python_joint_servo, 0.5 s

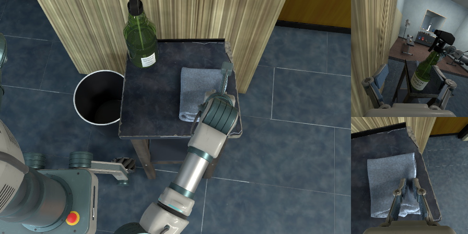R joints 80 -7 -70 60 -108 65 -19, 580 223 789, 11 56 -82, 98 -20 0, 15. L joints -36 21 76 136 -66 50 -27, 292 487 958, 98 -21 -7, -18 -95 27, 96. Torso joints 221. Camera 464 -155 1717, 0 33 -95, 100 -3 -1
right.servo_j([1.393, -0.114, -1.224, 1.047, -1.877, 1.131, -0.330])
right.gripper.move(0.015)
left.servo_j([-0.629, 0.367, 1.330, 2.373, -1.144, 0.879, -0.477])
left.gripper.move(0.096)
torso.move(0.221)

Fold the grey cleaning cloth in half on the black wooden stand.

right.servo_j([1.399, -0.127, -1.227, 1.035, -1.882, 1.128, -0.329])
right.gripper.move(0.008)
